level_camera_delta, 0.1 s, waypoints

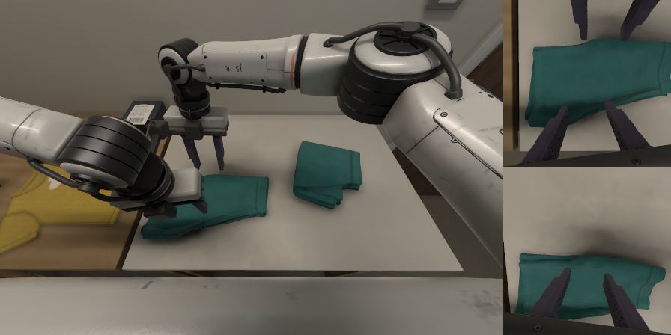R -119 399 296, 0 99 -12, 100 0 -5, 57. L -150 397 162, -1 99 16, 99 -2 13, 62. Base. Head 0 54. Camera 1290, 0 81 58, 100 0 0

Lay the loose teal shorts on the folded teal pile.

R486506496500500500500 L508506500503520502496 B500500500 E504498
